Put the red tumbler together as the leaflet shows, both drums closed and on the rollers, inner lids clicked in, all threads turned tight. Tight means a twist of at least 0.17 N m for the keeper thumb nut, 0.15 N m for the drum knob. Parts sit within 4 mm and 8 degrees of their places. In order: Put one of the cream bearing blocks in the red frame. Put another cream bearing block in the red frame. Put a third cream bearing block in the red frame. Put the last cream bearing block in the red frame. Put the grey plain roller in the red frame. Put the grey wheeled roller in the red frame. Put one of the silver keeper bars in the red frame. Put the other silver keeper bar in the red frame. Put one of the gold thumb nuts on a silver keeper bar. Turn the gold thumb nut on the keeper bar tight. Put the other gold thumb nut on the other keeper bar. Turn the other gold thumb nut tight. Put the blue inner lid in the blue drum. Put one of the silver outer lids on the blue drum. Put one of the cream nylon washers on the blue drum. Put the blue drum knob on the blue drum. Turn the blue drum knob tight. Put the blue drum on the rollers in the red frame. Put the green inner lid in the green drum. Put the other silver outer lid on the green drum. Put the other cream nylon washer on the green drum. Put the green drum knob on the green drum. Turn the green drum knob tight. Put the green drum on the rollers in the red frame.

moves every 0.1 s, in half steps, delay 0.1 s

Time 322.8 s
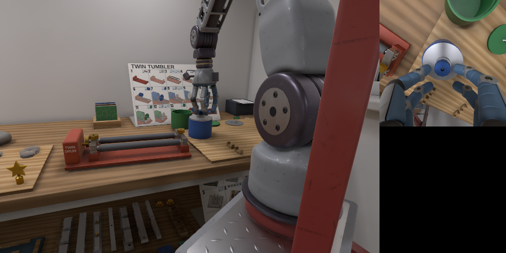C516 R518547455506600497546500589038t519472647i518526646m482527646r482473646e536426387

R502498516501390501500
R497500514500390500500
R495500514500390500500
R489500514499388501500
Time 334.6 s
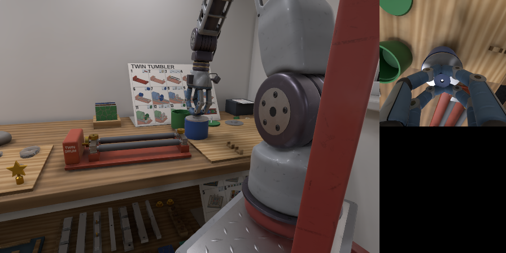C516 R510550455495600496556500417000t520492643i518505641m482506642r482498640e536427388

R500490500t499490502i500510502m500512502r500486503
R500486500t499482503i500518503m500521504r500477504
R500482500t498477503i500524503m500525504r500472504
R500482500t499483502r500479503
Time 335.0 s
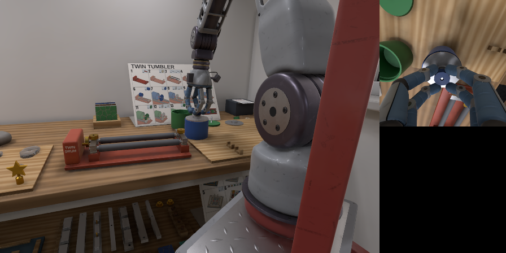C516 R510548454494600496555500417017t519482645i518515644m482516644r482485643e536426387

R500478500t500489501i500514502m500513502r500487502
R501476501501498501500t500492500i500510501m500510501r500492501
R504484501502484507500t500491500i500510500m500510500r500491500
R506496500503464511500t500490500i500511500m500510500r500490500
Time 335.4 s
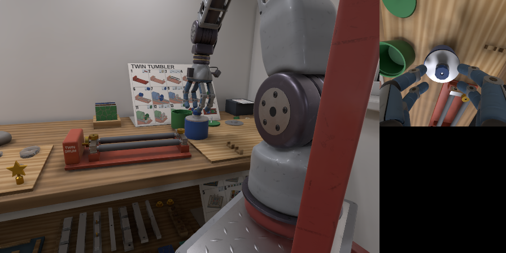C516 R510543454494600496556500417057t518463647i518536647m482537647r482463647e537425384

R510504501506444517500t500489500i500512500m500511500r500489500
R514506500510430524500t500489500i500512500m500512500r500489500
R514510500514422525500t500489500i500512500m500512500r500489500
R514510500519422527500t500489500i500512500m500512500r500488500
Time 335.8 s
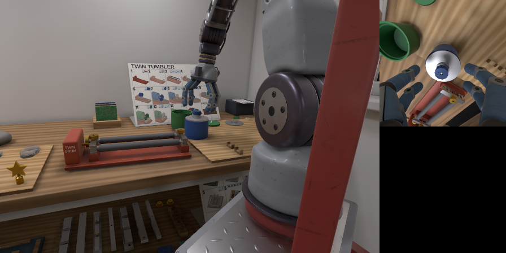C516 R512543455483598496582512444083t518450647i518549647m482549647r482451647e540424384

R514512500522422527500t500489500i500511500m500511500r500488500
R516510501526424525500t500493500
R516510501530426524500
R514510500531426525500
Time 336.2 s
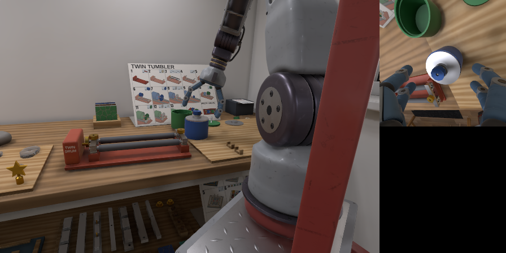C516 R515545455466594497594534501110t518437647i518562647m482563647r482437647e545425385

R513512501534426525500i500501500
R514512500540426525500
R514512500543428525500
R514512500546430525500
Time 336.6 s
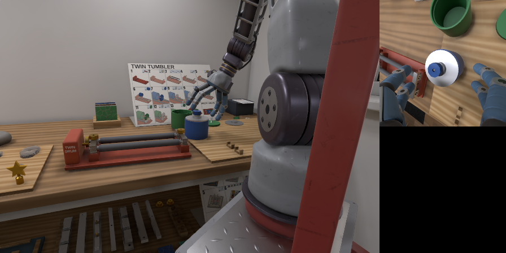C516 R517548455451587498570541558112t518436647i518564647m482564647r482436647e549426389

R514514500548432525500
R514514500551434525500
R511514500551440522500
R507512501541454518500
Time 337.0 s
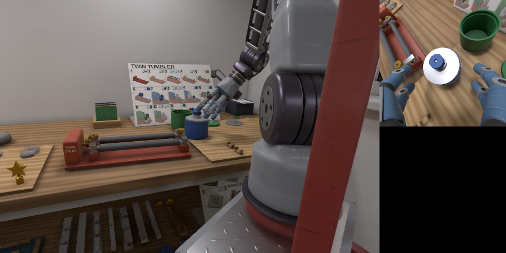C516 R520550455436577499524521595112t518436647i518564647m482564647r482436647e555429395

R504508501530470512500
R501504501516486507500
hold
R500502500
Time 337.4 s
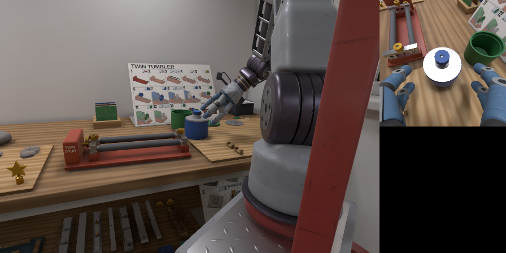C516 R521552455429571500499500600112t518436647i518564647m482564647r482436647e558432399

hold
R497504500t500502500i500498500m500499500r500502500
R489512500t500505501i500494501m500495501r500505501
R480522500t500501500i500500499m500501500r500499500
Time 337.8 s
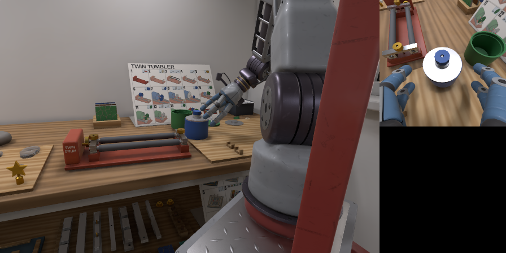C516 R520552455429571499499500600110t518437647i518563647m482563647r482437647e558432400

R473528499i500499500m500501500r500500499
R470530499t500508501i500487502m500488502r500513502
R473528499t500500499i500501500m500500499r500501500
R477522500m500501499
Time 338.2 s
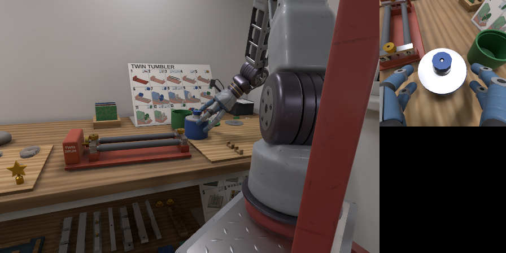C516 R515559455429571499499500600098t518442648i518556648m482558648r482443648e555435404

R484516499t500495499
R490510499i500503499r500497499
R496504499
hold
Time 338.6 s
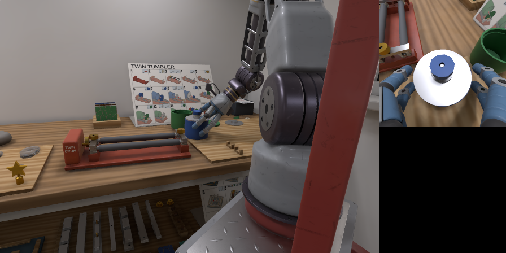C516 R512562455429571499499500600109t518438646i518562647m482561647r482439647e553436406

hold
Rt500503500i500499500
Rt500507500i500496500m500497500r500504500
Rt500510500i500492500m500493500r500507500
Rt500511500i500490500m500490500r500510500
Ri500489500m500489500r500511500
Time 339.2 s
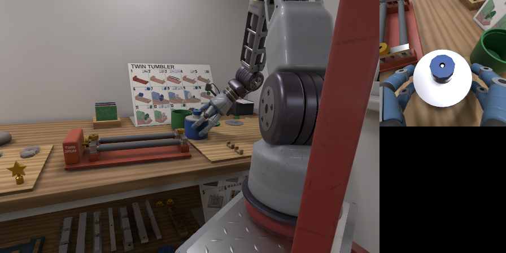C516 R512562455429571499499500600095t518446646i518557647m482557647r482443647e553436406

Rt500505500i500495500m500496500r500505500
Rt500496500i500495500m500496500r500505500
Rt500497500i500493500m500494500r500506500
Rt500504501i500483500m500484500r500516500
Rt500514501i500474498m500475498r500525498
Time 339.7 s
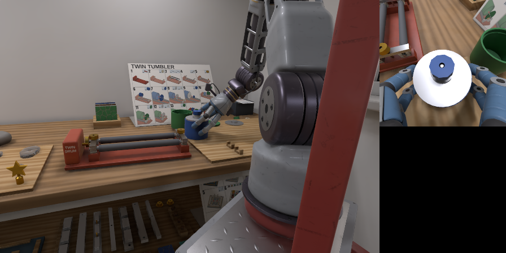C516 R512562455429571499499500600086t518447647i518550646m482550647r482450647e553436406

Rt500514500i500475497m500475497r500527497
hold
Rm500477498
R500494500
R500486500
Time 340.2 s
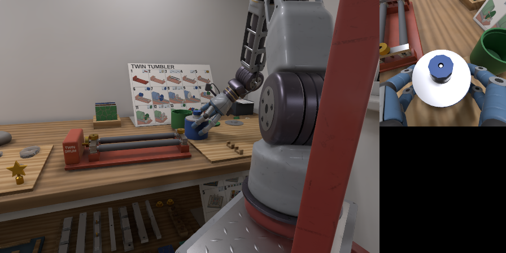C516 R512562455429571499499500600081t518450647i518547647m482547647r482451647e553436406

R500476500
R500470500
R493458493489508500500
R481446485473522499500
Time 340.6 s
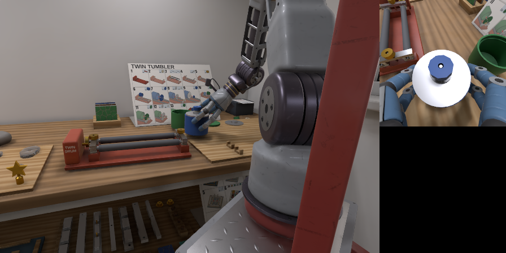C516 R511556455429571499500501600081t518450647i518547647m482547647r482451647e553434403

R463442472455538498500
R447446460439554497500
R440454453428564494500
R440460450422568494500
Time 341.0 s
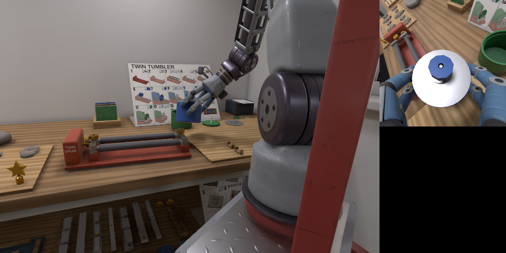C516 R502545448430571496532536588081t518450647i518547647m482547647r482451647e549428392

R439468451422570494500
R437472450424570492500
R437476450423568490500
R439476451423568490500
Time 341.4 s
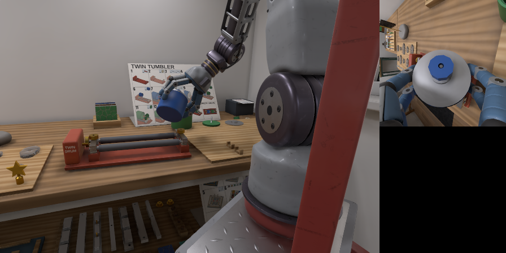C516 R488538436430571491567569529081t518450647i518547647m482547647r482451647e544423382

R439482451423568487500
R440484450425568485500
R437490450425568485500
R439492448423568484500
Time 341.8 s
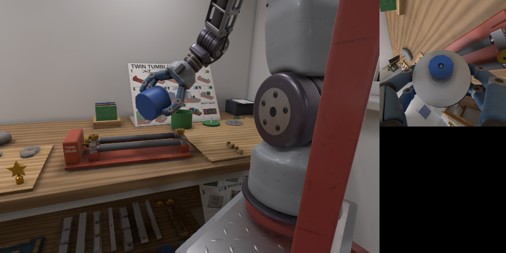C516 R475534425431571486569557455081t518450647i518547647m482547647r482451647e540421374

R441502454428566483500
R447508457433562482500
R456520465446548487500
R471530475465532491500
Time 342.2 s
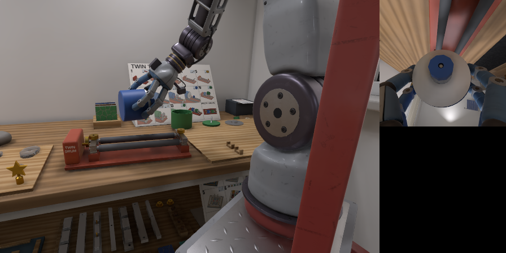C516 R462536415432571481539513409081t518450647i518547647m482547647r482451647e536421372

R486526489480518495500
R496510496
hold
hold
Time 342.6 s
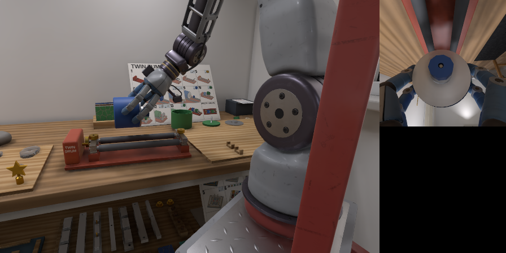C516 R459540413432571479529500404081t518450647i518547647m482547647r482451647e532422375

R483500495
R466506489
R460520486500500503500
R463532486499500504500
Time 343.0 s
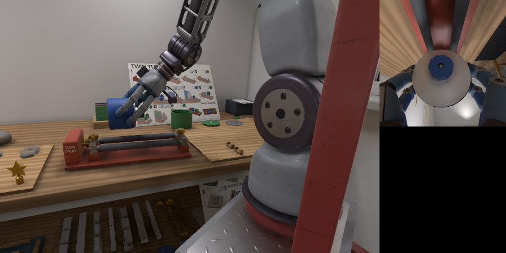C516 R454541411432570479529500404081t518450647i518547647m482547647r482451646e530423375

R474540492
R489540497
R497530497
R499518499
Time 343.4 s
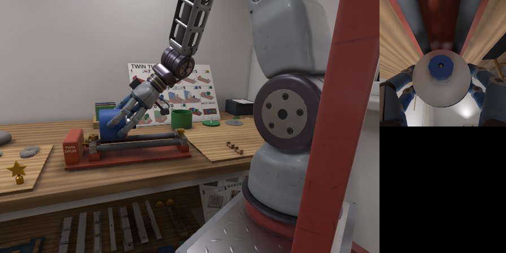C516 R450550410431569479529500404081t518450647i518547647m482547647r482451646e523426381

R500510500
R501508501
hold
hold
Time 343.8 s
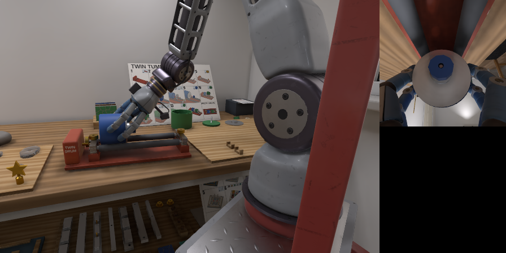C516 R450552410431569479529500404081t518450647i518547647m482547647r482451646e522428383

hold
hold
hold
hold
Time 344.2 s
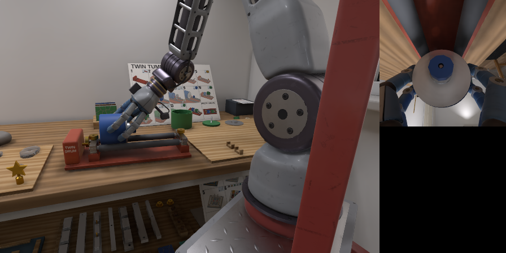C516 R450552410431569479529500404081t518450647i518547647m482547647r482451646e522428383

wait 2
R500500500t500506500i500487500m500488500r500513500
Rt500499500i500500501m500500501r500500501
Ri500501500m500501500r500499500
hold
Rt500499500i500500499m500500499r500500499
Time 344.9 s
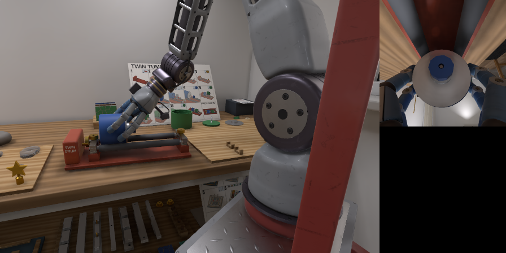C516 R450552410431569479529500404085t518448647i518549647m482549647r482449647e522428383

Ri500501500m500501500r500499500
Rt500495500i500505500m500505500r500496500
Rt500493500i500510500m500509500r500492500
R504496501t500491500i500511500m500511500r500490500
R511488503r500493500
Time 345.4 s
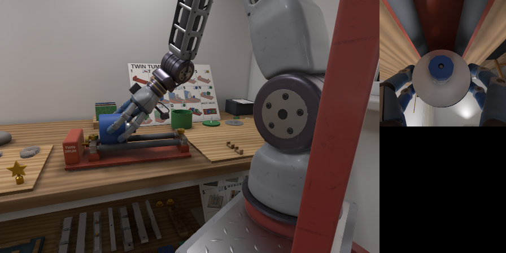C516 R450552410431569479529500404095t518444647i518554647m482554647r482445647e522428383

R527474507
R540462511
R544456515
R540458514
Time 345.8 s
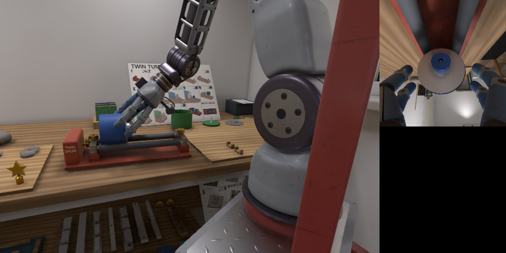C516 R455547411431569479529500404108t518438647i518562647m482561647r482438647e527425380

R526474508
hold
R500500500
hold
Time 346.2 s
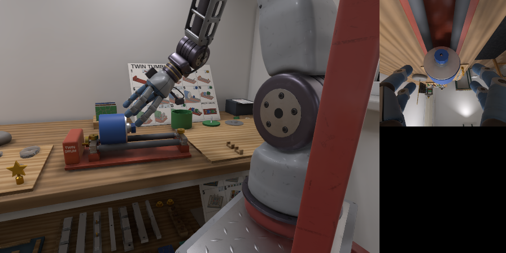C516 R461541413431569479529500404108t518438647i518562647m482561647r482438647e532423376

R501498501t500503500i500499500m500500499r500502500
R510488513504496499500t500506500i500495500m500496500r500505500
R523478528510490496500t500509500i500492500m500493500r500508500
R540480550514482491500t500510500i500490500m500490500r500510500
R556488569521476487500t500508500i500489500m500489500r500511500
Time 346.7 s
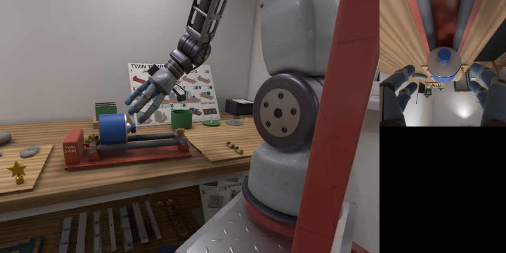C516 R463539416433571479532503405098t518443647i518557647m482558647r482443647e534422375

R566496581525470486500t500505500i500488500m500489500r500512500
R572498587525466486500t500504500i500488500m500489500r500512500
R573506591522464483500t500505500i500488500m500488500r500512500
R573508588522464483500t500507500i500488500m500488500r500512500
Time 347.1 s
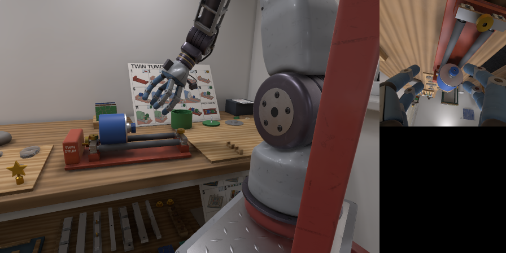C516 R478537433445581479553514416076t518452647i518544647m482545647r482456647e537423380

R572512590521462484500t500508500i500488500m500488500r500512500
R573512588521462484500t500508500i500488500m500488500r500512500
R572516590518462484500t500509500i500488500m500488500r500512500
R572516587517460483500t500510500i500489500m500488500r500511500
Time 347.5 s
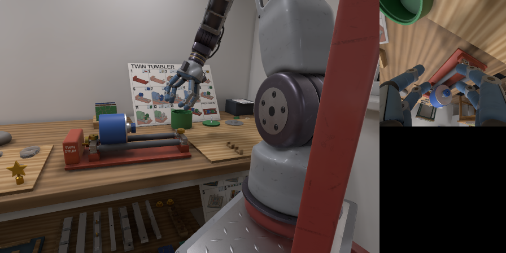C516 R494540452461590479576518437053t518461647i518530647m482531647r482470647e538428391

R570522588514460483500t500511500i500495500m500495500r500505500
R572522587513460484500t500511500i500496500m500495500r500504500
R569526587511460483500
R569528584511460483500t500506500
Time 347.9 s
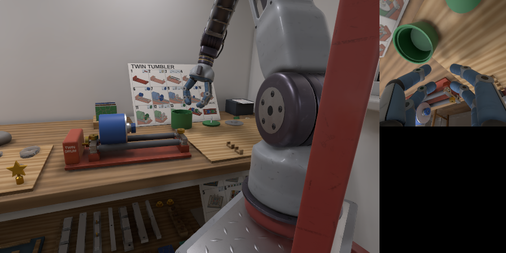C516 R511544471479596480592513464031t518474647i518521647m482521647r482480647e539436404

R565532580508462486500t500503499i500496499m500496499r500503499
R560536573505466486500t500507498i500490497m500490497r500510497
R543538553504474487500t500502500i500501500m500501500r500499500
R527534535504484493500i500503501m500503501r500497501
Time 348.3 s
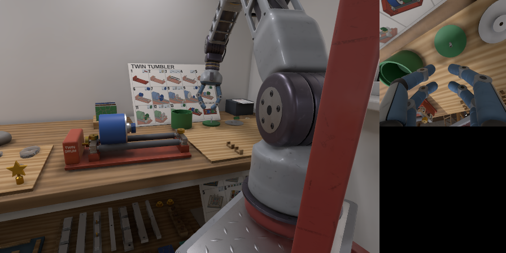C516 R526551489495598481600503492019t518481646i518516646m482516646r482484646e540446417

R513520518503492497500
hold
hold
hold
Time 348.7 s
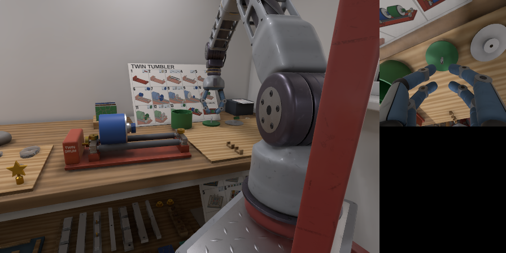C516 R530556494500598482600500500021t518481647i518518647m482519647r482481647e540450421

hold
R499512499t500502499i500497499m500497499r500502499
R499524499t500507498i500490497m500490497r500510497
R499530499t500502499i500497499m500497499r500502499
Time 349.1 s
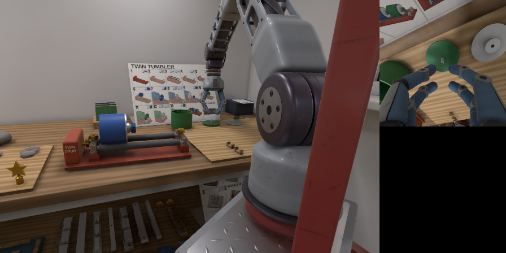C516 R529557493500598483600500500019t518482646i518517646m482517646r482482646e540450422

R500532500t500506498i500491497m500491497r500509497
R500532500t500497502i500504502m500504502r500496502
R500526500t500497502
R500518500i500506502m500506502
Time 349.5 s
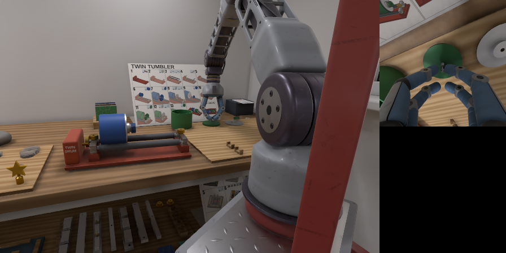C516 R529564493500598483600500500011t518485646i518512645m482513645r482487645e540453424

R500512500t500499500
hold
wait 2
R500500500t500504500i500497500m500496500r500504500
Rt500505500i500495500m500495500r500505500
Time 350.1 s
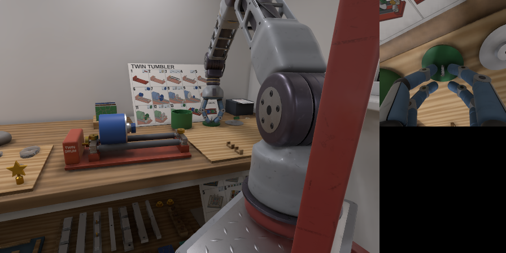C516 R529566493500598483600500500018t518483647i518517647m482517647r482483647e540454425

Rt500505500m500495500r500506500
Rt500505500i500495500m500495500r500506500
Rt500505500i500495500m500495500r500506500
Rt500505500i500495500m500495500r500506500
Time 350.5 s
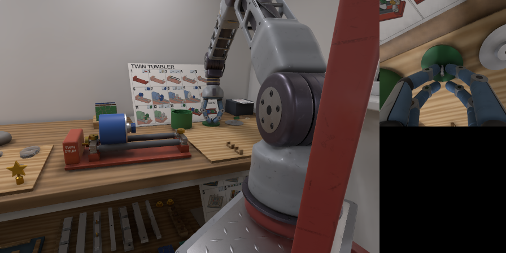C516 R529566493500598483600500500007t518489647i518512647m482512647r482489647e540454425

Rt500503500i500495500m500495500r500505500
Rt500502499i500497499m500498499r500503499
Rt500506497i500492496m500493496r500507496
Rt500509495i500487493m500489494r500511493
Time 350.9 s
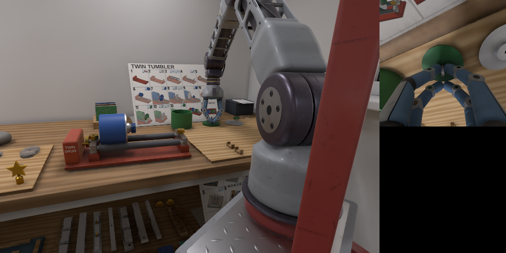C516 R529566493500599483600500500003t518491647i518510647m482508647r482494647e540454425

R500498500t500510495i500486493m500488494r500512493
R500488500
R500478500i500487494m500488495
R500472500
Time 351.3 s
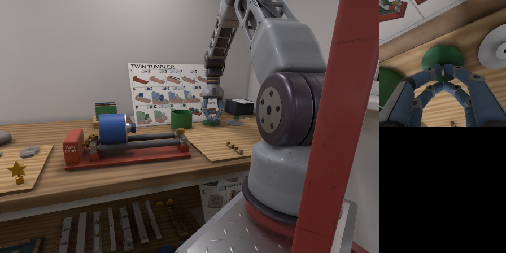C516 R529564493500598483600500500000t518492646i518509646m482506646r482495645e540454424

R499462499
R494446497
R479434490
R454428481
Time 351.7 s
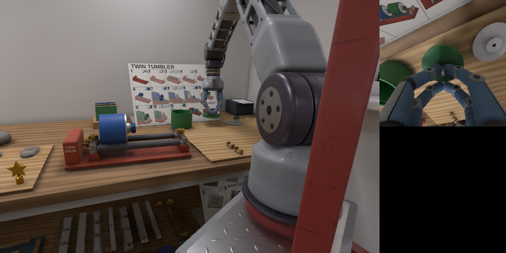C516 R528555493500599483600500500000t518492646i518509646m482506646r482495645e540450421

R430436468
R409456459
R402480455
R405498457
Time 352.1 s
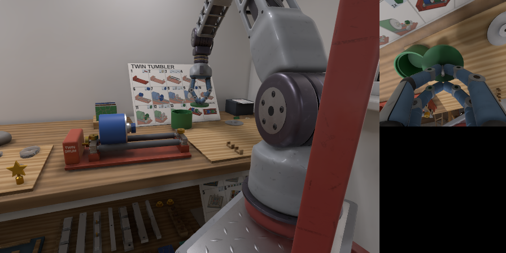C516 R512543485500599483600500500000t518492646i518509646m482506646r482495645e534443413

R420512464
R443522475
R469520486
R489510494
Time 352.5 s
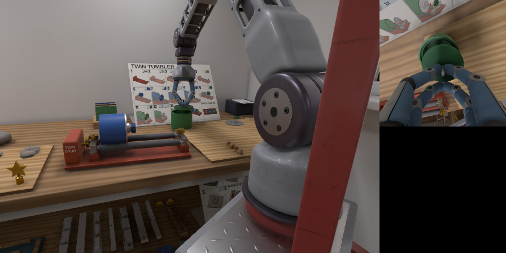C516 R497546479500598483600500500000t518492646i518509646m482506646r482495645e526442410

R499502499
hold
hold
R501500504
R500502508503498500500
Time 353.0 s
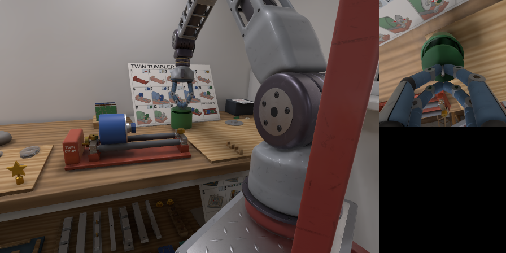C516 R496547478500598483600500500000t518492646i518509646m482506646r482495645e525443410

R499506510504498499500
R499508510504500499500
R499510507
R500508503
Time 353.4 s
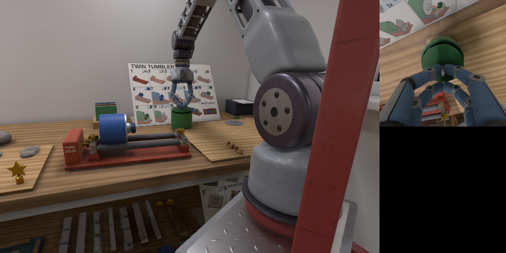C516 R496548480501599485600500501000t518492646i518509646m482506646r482495645e525443411

R500510500
R501512499
R501512499
R500508500
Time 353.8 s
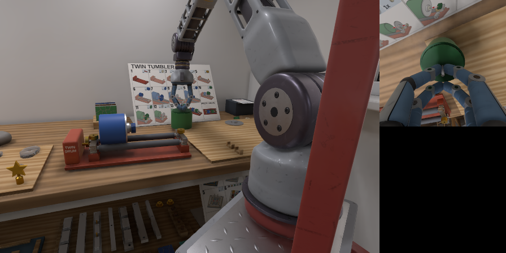C516 R496550480501599485600500501000t518492646i518509646m482506646r482495645e525444411

hold
hold
R500510500
R500518500
R500526500
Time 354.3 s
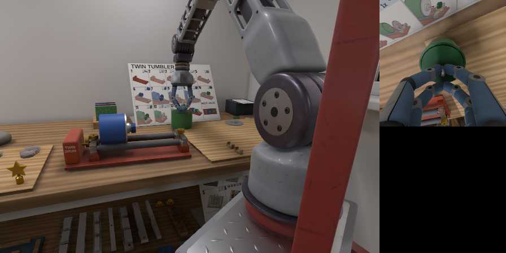C516 R496551480500599486600500500000t518492646i518509646m482506646r482495645e525444412

R500532500
R501534499
R501538499
hold
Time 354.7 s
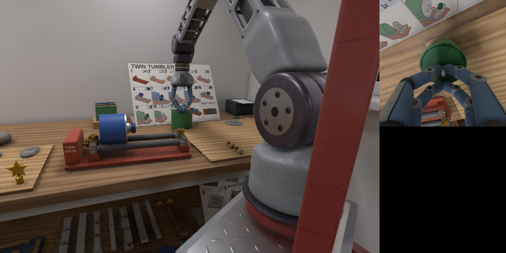C516 R496552481500599487600500500000t518493645i518510645m482506646r482495645e525444411

R501534499
R501524499
R501512499
R501506499
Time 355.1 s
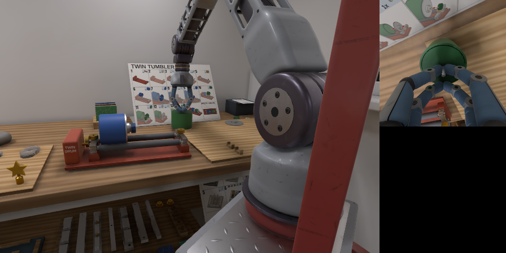C516 R495552481500599488600500500000t518493645i518510645m482506646r482495645e525444411

R501500499
R501500499
hold
hold
